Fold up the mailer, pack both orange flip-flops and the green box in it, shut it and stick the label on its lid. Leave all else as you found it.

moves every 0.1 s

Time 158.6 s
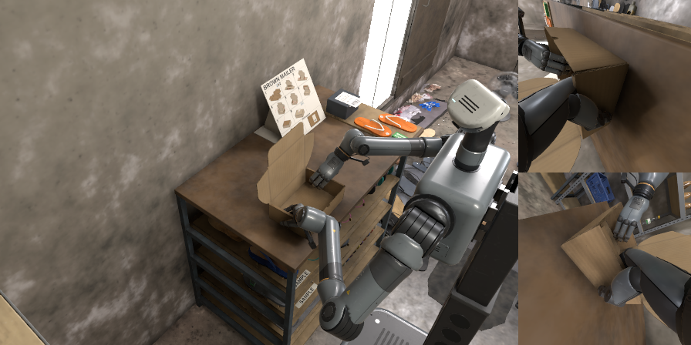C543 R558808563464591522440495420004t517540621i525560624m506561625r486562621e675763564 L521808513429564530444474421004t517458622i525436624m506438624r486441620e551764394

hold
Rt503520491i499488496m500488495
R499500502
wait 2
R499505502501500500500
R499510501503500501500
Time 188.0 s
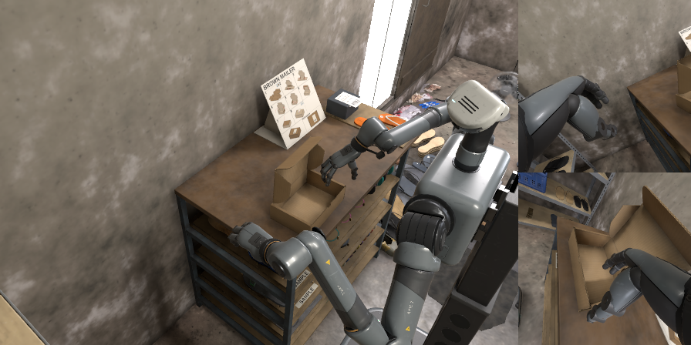C543 R573782544502600499402502482088t517494623i528599624m506599625r483599621e678732582 L494740435488591541573535442046t517484624i526422625m506422625r485422621e577765373

R514498523500509499500e526502491 L494486476494498509500
R515496524500510500500e528542476 L495485476494499509500
R520493531500513500500e527570459 L497484475494499510500
R525492538501516499500e521567453 L498484474493498511500
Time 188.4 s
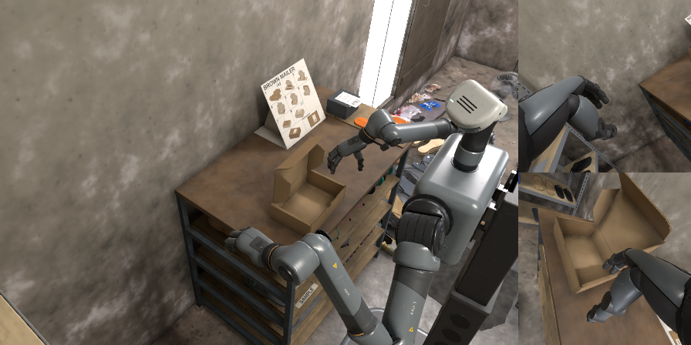C543 R580779556501600498400501499088t517494623i528599624m506599625r483599621e690746572 L491733424474591532569541440046t517484624i526422625m506422625r485422621e578763371

R524488544501521499500e514540466 L498488480495498508500
R519481551501528499500e507514485 L498495491498499503500
R513474555502533499500
R509470556502535499500
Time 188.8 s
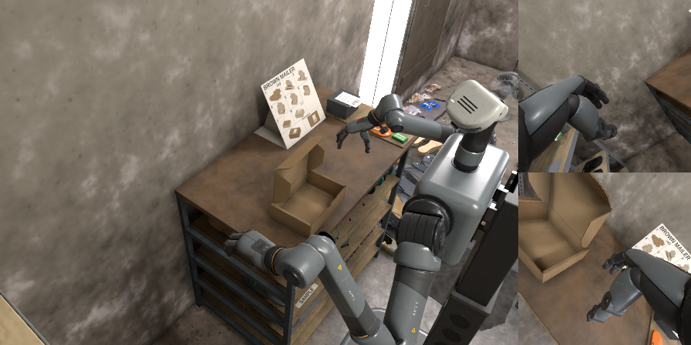C543 R588770578502600499409502542088t517494623i528599624m506599625r483599621e694756563 L491730420469591528568542440046t517484624i526422625m506422625r485422621e578762370

R507470552501534499500
R506473545501530499500
R504481531501521499500
R501491514501510500500
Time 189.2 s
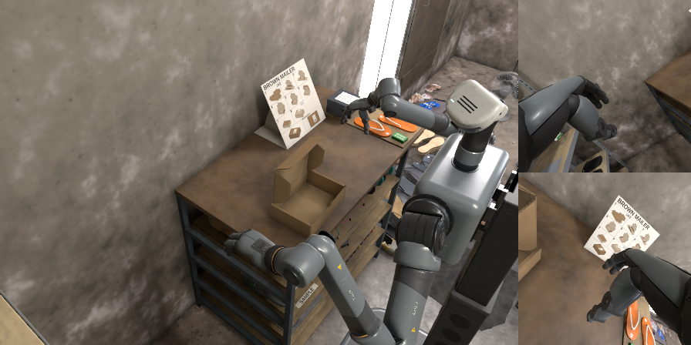C543 R591760595502600498431503572088t517494623i528599624m506599625r483599621e688752569 L491730420469591528568542440046t517484624i526422625m506422625r485422621e578762370

hold
hold
hold
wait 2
R501500499 L501499500
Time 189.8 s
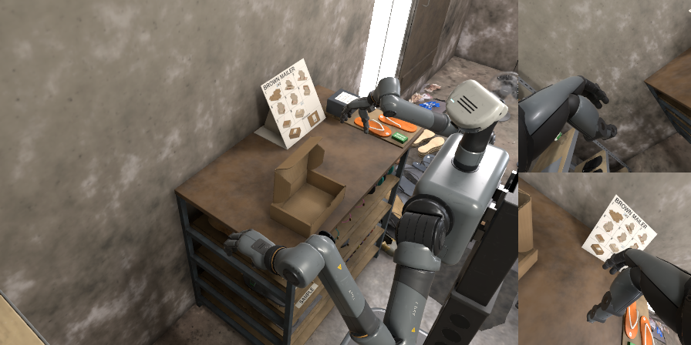C543 R591760595502600499432502573088t517494623i528599624m506599625r483599621e687752569 L491730420469591528568542440046t517484624i526422625m506422625r485422621e578762370

R502499498 L501499499
hold
hold
hold
hold
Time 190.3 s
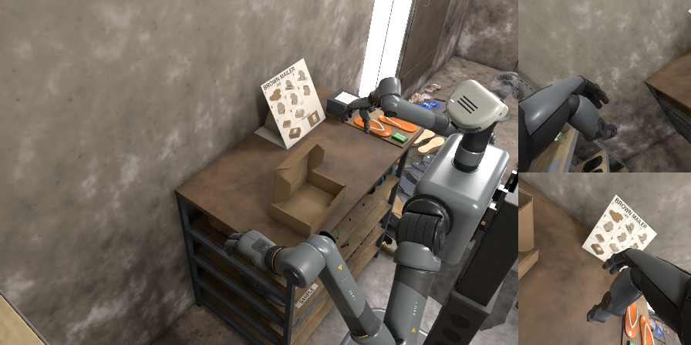C543 R591760594502600499432502573088t517494623i528599624m506599625r483599621e688752569 L491730420469591528568542440046t517484624i526422625m506422625r485422621e578762370

B499500497
B498500490
B496500480
L501500501 B494500471
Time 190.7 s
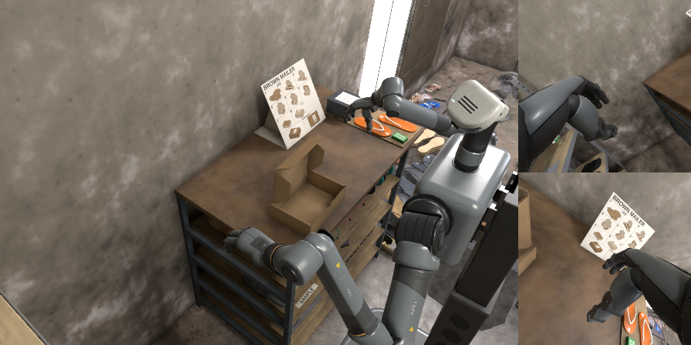C543 R594760595502600499433502574088t517494623i528599624m506599625r483599621e692752567 L491730422469591529567542439046t517484624i526422625m506422625r485422621e577762371

B493500464
R502500500 L501499501 B492500458
B490500451
B488501445
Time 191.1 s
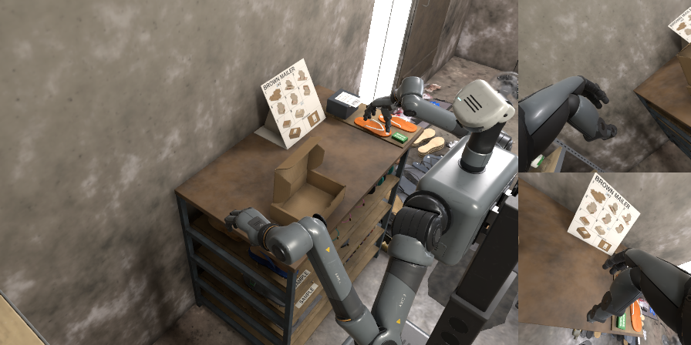C543 R616760598502600499444502582088t517494623i528599624m506599625r483599621e708752557 L490730441474591533558542430046t517484624i526422625m506422625r485422621e569762378

B487501439
R502499500 L501499500 B486501434
B485501430
L500500501 B485501426
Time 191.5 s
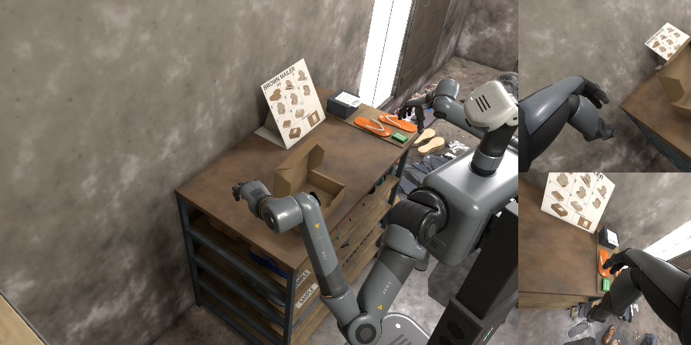C543 R650760596501600498461502592088t517494623i528599624m506599625r483599621e731752538 L495730467481591537543542420046t517484624i526422625m506422625r485422621e560762390

B484501423
B483501420
B483502418
B483502417
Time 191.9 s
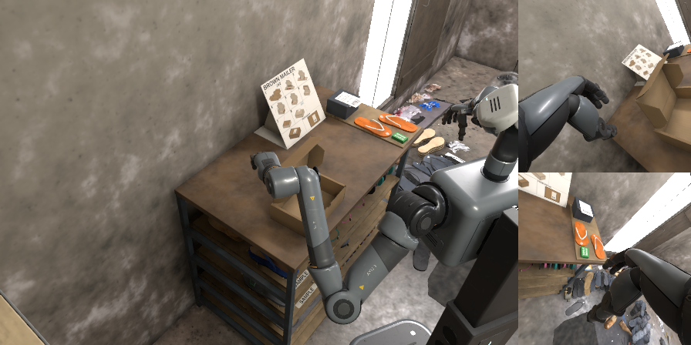C543 R683760587501600498481502598088t517494623i528599624m506599625r483599621e754752509 L505730494489591540525542413046t517484624i526422625m506422625r485422621e551762407

B483502419
B484502421
B484502423
B484502425
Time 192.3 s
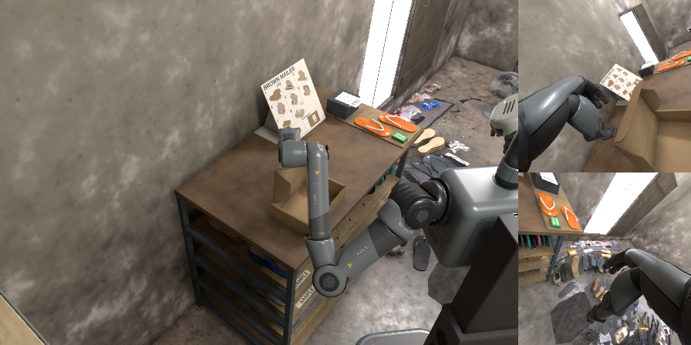C543 R720760567501600498506502600088t517494623i528599624m506599625r483599621e769752475 L524730522499591542502542409046t517484624i526422625m506422625r485422621e547762426

B485502429
B486501433
B487501437
B488501442
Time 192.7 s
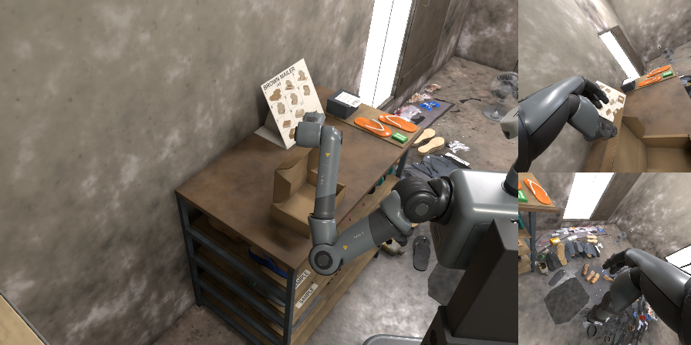C543 R750760540500600498530502595088t517494623i528599624m506599625r483599621e774752443 L549730544509591541480542411046t517484624i526422625m506422625r485422621e547762443

B489501447
L499500499 B490501455
R499500501 B492501462
B494501469
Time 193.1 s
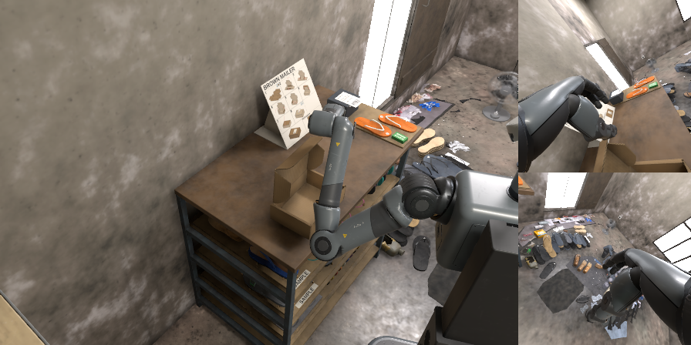C543 R764760521500600498544502590088t517494623i528599624m506599625r483599621e774752422 L565730553515591539468542415046t517484624i526422625m506422625r485422621e550762454

B495501476
L499501501 B497501484
R499500501 B499501492
L499500500 B503501498
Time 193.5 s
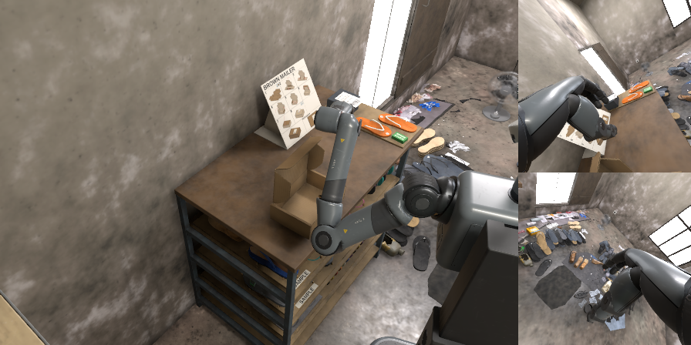C543 R768760514500600498548502587088t517494623i528599624m506599625r483599621e773752414 L571730556517591538463542417046t517484624i526422625m506422625r485422621e551762457

B513501499
B527501499
B539500496
B549500493
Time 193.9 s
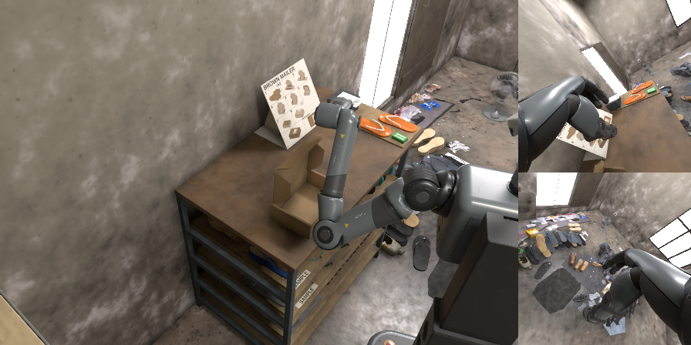C543 R769759522500600499547501588088t517494623i528599624m506599625r483599621e777752426 L571730561517590539465543417046t517484624i526422625m506422625r485422621e554762466

B556500493
R501501501 B560499495
B561499495
B560499497
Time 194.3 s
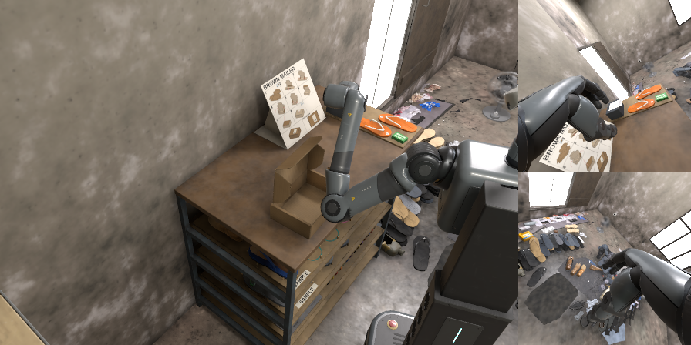C543 R778760546500600498548502588088t517494623i528599624m506599625r483599621e785752450 L581730587517591538464542417046t517484624i526422625m506422625r485422621e562762492

B555499498
B548499498
B538499499
B526499500
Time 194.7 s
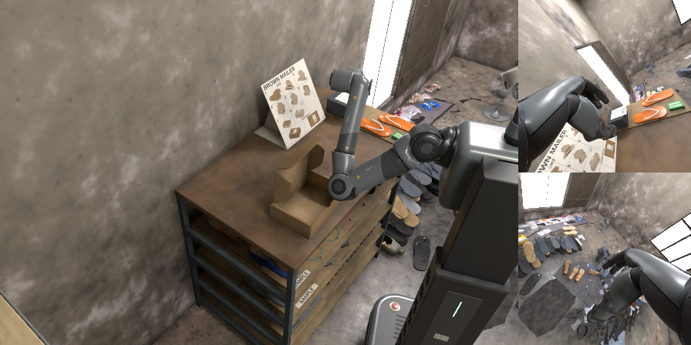C543 R787760570500600497548502587088t517494623i528599624m506599625r483599621e792752470 L590731612517591538463542417046t517484624i526422625m506422625r485422621e569762513

L498498495501500500500 B513499500
hold
hold
hold
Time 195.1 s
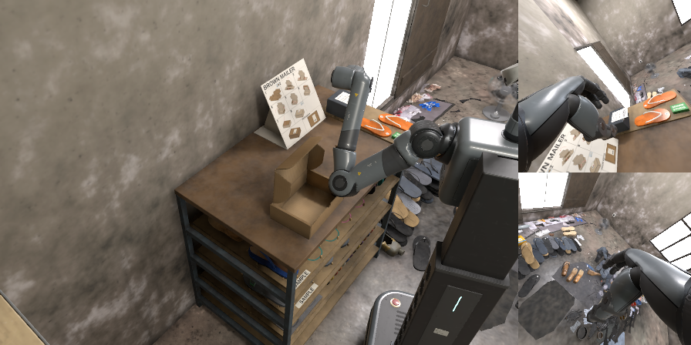C543 R788760572500600498549502587088t517494623i528599624m506599625r483599621e793752472 L591730614517591539463542417046t517484624i526422625m506422625r485422621e570762516

hold
hold
hold
hold
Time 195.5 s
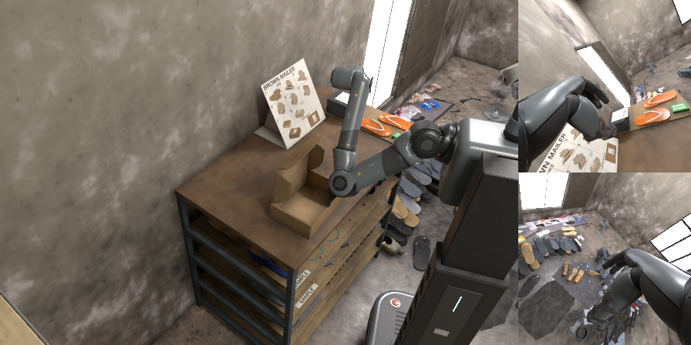C543 R787760573500600498548502587088t517494623i528599624m506599625r483599621e793752473 L591730615517591539463542417046t517484624i526422625m506422625r485422621e570762516

hold
hold
B500500500
B500500502
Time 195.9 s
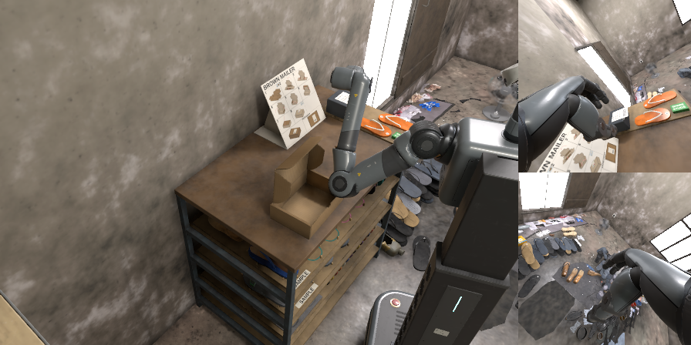C543 R787760573500600498548502587088t517494623i528599624m506599625r483599621e793752473 L590730614517591539463542417046t517484624i526422625m506422625r485422621e570762516

B500500507
B501500514
B501500522
R499500501 L499500500 B502500529
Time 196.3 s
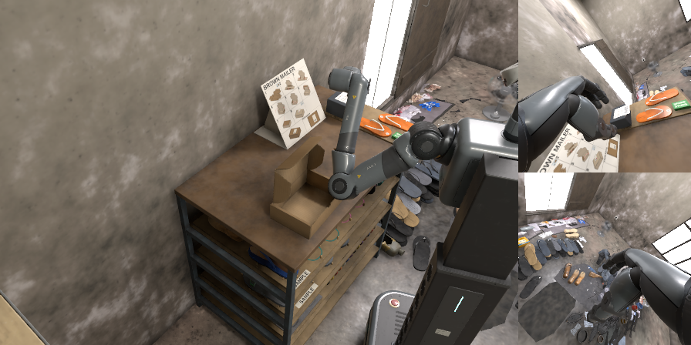C543 R784760577500600498545502589088t517494623i528599624m506599625r483599621e793752477 L586730611516591539466542416046t517484624i526422625m506422625r485422621e569762512

B502500535
B502500540
B502500546
L499500499 B503500552
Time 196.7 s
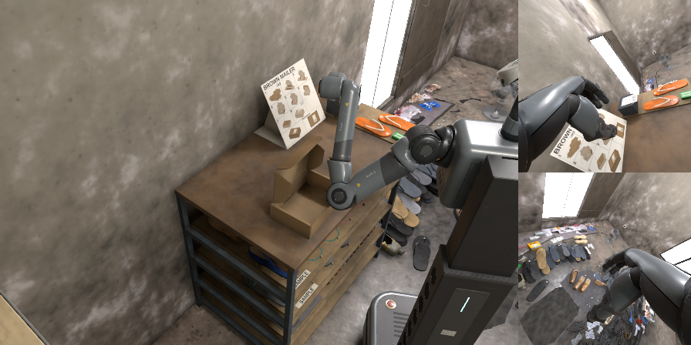C543 R774760589500600498536502593088t517494623i528599624m506599625r483599621e793752493 L573730603512591541475542413046t517484624i526422625m506422625r485422621e566762500

R499500500 B504500557
R499500501 B504500562
B504500567
L499500499 B504500571
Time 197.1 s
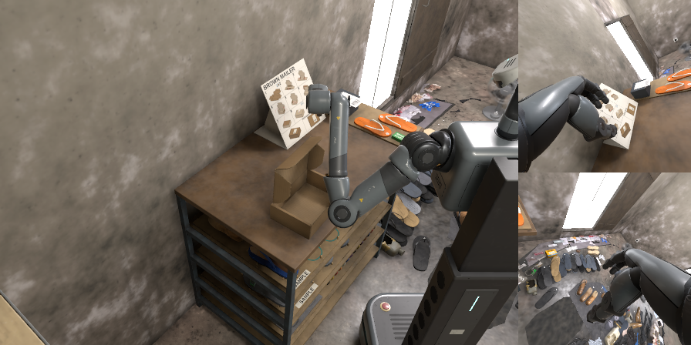C543 R753760607500600498518502598088t517494623i528599624m506599625r483599621e789752517 L553730584504591542491542410046t517484624i526422625m506422625r485422621e565762482

B504500574
B504500577
B504500580
R499500500 B505500583
